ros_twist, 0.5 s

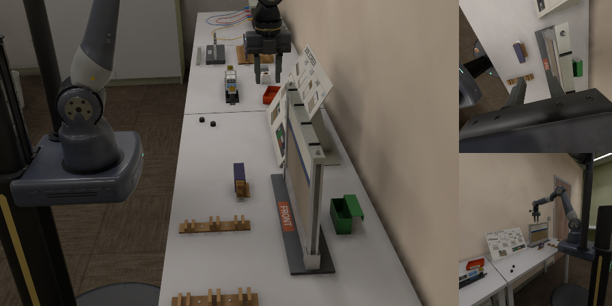R 537 63 355, 0 -1 -100, 100 1 0, 41. Base. Camera 425 -1127 801, 0 87 -49, 100 -2 -4

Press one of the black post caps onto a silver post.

twist: {linear: {x: -0.088, y: 0.209, z: -0.067}, angular: {x: 0.01, y: 0.00, z: -0.02}}
gripper: {position: 0.041}
cmd_vel: {linear: {x: 0.000, y: 0.000}, angular: {z: 0.000}}
